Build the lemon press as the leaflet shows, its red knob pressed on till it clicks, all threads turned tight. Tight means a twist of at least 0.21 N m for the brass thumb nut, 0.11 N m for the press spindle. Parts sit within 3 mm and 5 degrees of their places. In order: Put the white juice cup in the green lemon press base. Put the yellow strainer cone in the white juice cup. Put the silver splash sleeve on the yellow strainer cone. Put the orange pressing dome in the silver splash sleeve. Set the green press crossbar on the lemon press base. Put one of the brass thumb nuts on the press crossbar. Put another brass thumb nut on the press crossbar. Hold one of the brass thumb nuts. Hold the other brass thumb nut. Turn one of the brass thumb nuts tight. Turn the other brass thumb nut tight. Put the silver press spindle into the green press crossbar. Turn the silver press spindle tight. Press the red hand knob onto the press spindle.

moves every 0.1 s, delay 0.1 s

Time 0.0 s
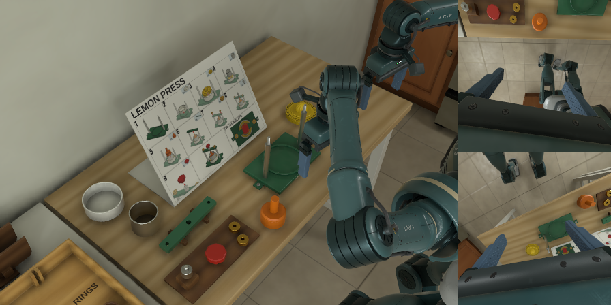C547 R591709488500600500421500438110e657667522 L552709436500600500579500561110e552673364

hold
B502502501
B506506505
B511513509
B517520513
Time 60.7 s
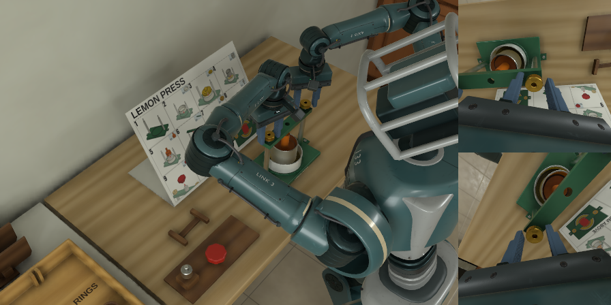C547 R554751527500600500403500477041e625691552 L528750494500600501421500439041e491693428

R500500500500484500500 L500500500500449499500
R500500500500484500500 L500500500500448500500e505487498
R500500500500483500500 L500499500499451500500
R500500500500484500500 L500499500500463500500
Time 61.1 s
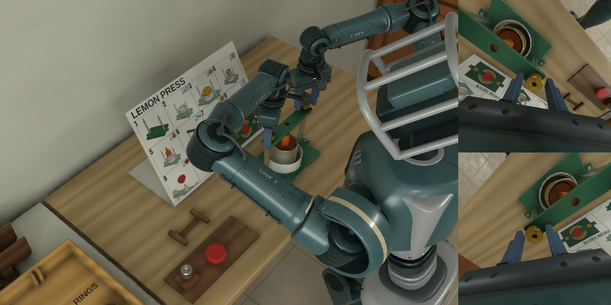C547 R554751527500600500411500454041e625691552 L528750494500600501486501401041e493688428

R500500500500485500473 L500500500500476500473
R500501500500490500500 L500500500500487500500
R500501500500498500500 L500500500500497500500
R500500500500519500500e500495498 L500500500500518500500
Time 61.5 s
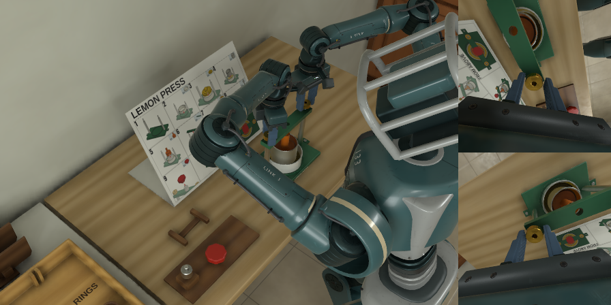C547 R554751527500600500423500436028e625693553 L528750494499600500526501404031e494685428

R500500500500540500500 L500500499500538500500
R500500500500550500500 L500500499500548500500
R500500500500551500500e500492497 L500500499500550500500
R500500500500551500500 L500500499500549500500
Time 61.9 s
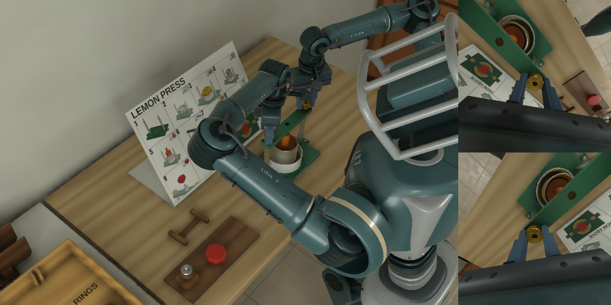C547 R554751527500600500402500480027e625691552 L528750495500600501482500402028e492688428

R500500500500551500500 L500500499500549500500
R500500500500551500500e500492497 L500500499500549500500
R500500500500551500500 L500500499501549500500
R500500500500551500500 L500500499501549500500
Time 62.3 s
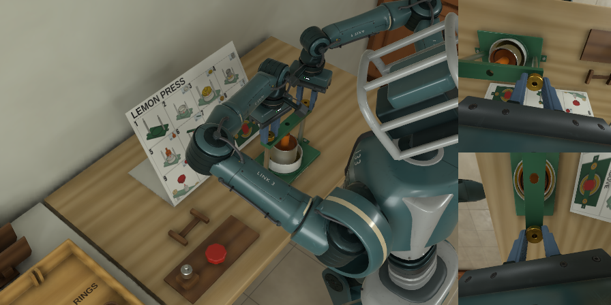C547 R554751527500600500411500545027e626687551 L528750495500600500427500432027e491693429

R500500500500551500500e500491496 L501500499501549500500
R500500500500551500500 L501501499501549500500
R500500500500550500500 L501501499501550500500
R500500500500550500500e499490495 L501501499501550500500
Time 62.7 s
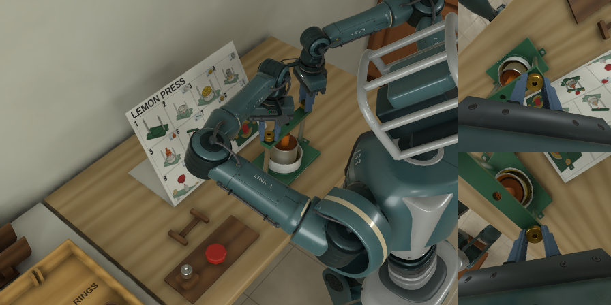C547 R554751527500600500476500597027e626684549 L527750495500600500400500507027e490697429

R500500500500551500500 L501501499501549500500
R500500500500551500500 L501501499501549500500
R500500500500551500500e499490494 L501501499500549500500e499504501
R500500500500551500500 L501501499500549500500
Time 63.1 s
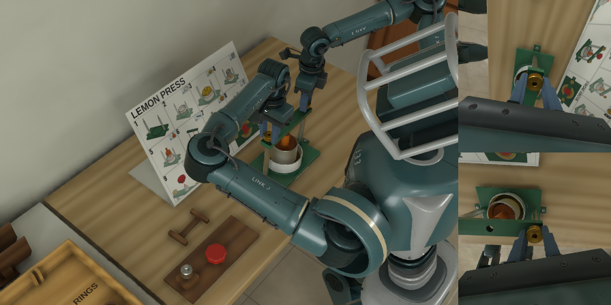C547 R554751527500600500541500591027e625680547 L527750495500600500424500565027e489700430

R500500500500551500500e500499499 L501501499501550500500
R500500500500551500500 L501501499501550500500
R500500500500551500500e500503502 L501501499501549500500
R500500500500551500500 L501501499501549500500
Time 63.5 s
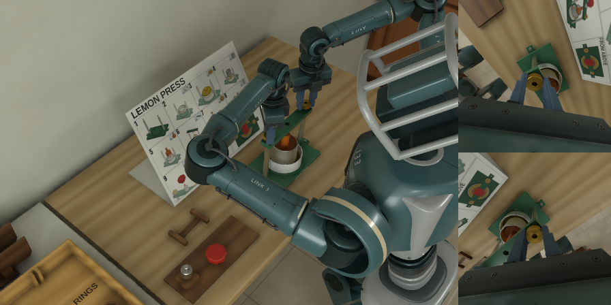C547 R554751527500600500596500528027e625678546 L527750495500600499496501600027e489702430

R500500500500551500500 L501501499501549500500
R500500500500551500500e500501500 L501501499501549500500
R500500500500549500500 L501501499501548500500
R500500500500537500500 L501501499500537500500
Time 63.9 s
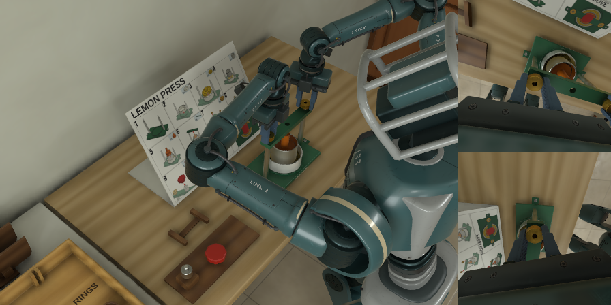C547 R554751527500600500588500453027e625678546 L527750495500600499563500578027e489705431

R500500500500524500500 L501501498500524500500
R500500500500512500500 L501501498500513500500
hold
hold
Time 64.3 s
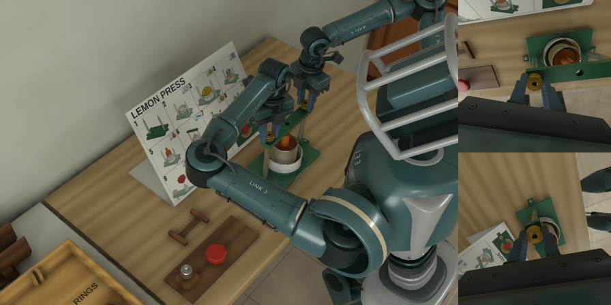C547 R554752527500600500564500423027e625676545 L527750495500600499587501549027e489706431

R500500500500499500514 L501501498500499500514
R500500500500494500500 L501501498500495500500
R500500500500475500500 L501500499500476500500
R500500500500456500500 L500500500500456500500
